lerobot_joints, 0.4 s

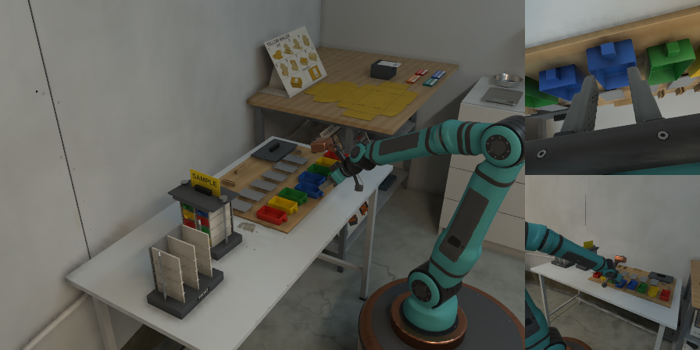R joints 42 -18 139 38 22 -51, 466 -293 66, 64 -25 -73, 37 93 0, 32. Base. Camera 350 1400 1045, 18 -86 -48, -98 -20 -2
{"j1.pos": 41.9, "j2.pos": -18.2, "j3.pos": 138.7, "j4.pos": 38.1, "j5.pos": 22.5, "j6.pos": -50.9, "grip.pos": 29, "forward.pos": 0.0, "left.pos": 0.0, "turn_left.pos": 0.0}

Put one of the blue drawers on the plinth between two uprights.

{"j1.pos": 42.1, "j2.pos": -18.8, "j3.pos": 139.8, "j4.pos": 39.0, "j5.pos": 22.3, "j6.pos": -52.0, "grip.pos": 29, "forward.pos": 0.0, "left.pos": 0.0, "turn_left.pos": 0.0}
